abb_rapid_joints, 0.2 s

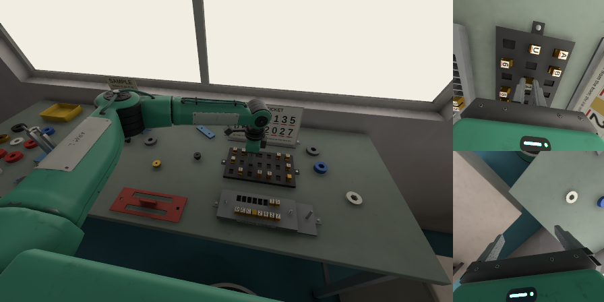R joints 99 91 -83 110 -85 106 -124, 429 -549 231, -1 -1 -100, 58 81 -1, 110. L joints 87 15 -98 85 88 -81 -21, 609 -4 45, 0 0 -100, 100 -1 0, 15. Torso joints 627. Base. Camera 135 11 569, 68 12 -72, 17 -99 0
T_ROB_R: MoveAbsJ [99.2,90.7,-82.8,110.3,-84.7,105.6,-124.1], vmax, fine, tool0;
T_ROB_R: g_MoveTo 110.0;
T_ROB_L: MoveAbsJ [86.9,15.0,-97.8,84.7,87.5,-81.1,-20.6], vmax, fine, tool0;
T_ROB_L: g_MoveTo 15.0;
Set_torso [626.9];
Set_base [0.0,0.0,0.0];

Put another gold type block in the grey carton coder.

T_ROB_L: MoveAbsJ [88.8,15.5,-96.3,86.8,88.9,-83.2,-19.2], vmax, fine, tool0;
T_ROB_L: g_MoveTo 9.1;
Set_base [0.1,-0.1,0.0];
